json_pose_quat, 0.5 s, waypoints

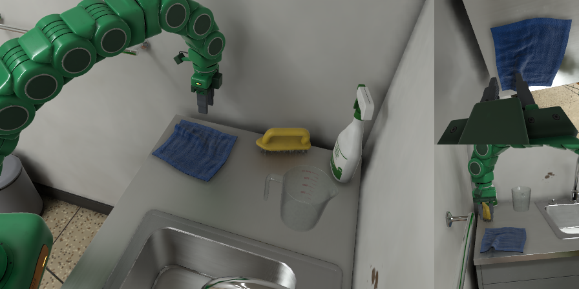R 626 437 124, -1 -1 -100, -39 -92 2, 34. Camera 637 -408 802, 2 71 -71, 100 -3 0
{"arm": {"position": [0.626, 0.437, 0.124], "rotation": [0.007, 0.980, -0.197, -0.002], "gripper": 0.034}}

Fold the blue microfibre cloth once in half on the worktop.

{"arm": {"position": [0.677, 0.433, 0.049], "rotation": [0.002, 0.976, -0.220, 0.000]}}
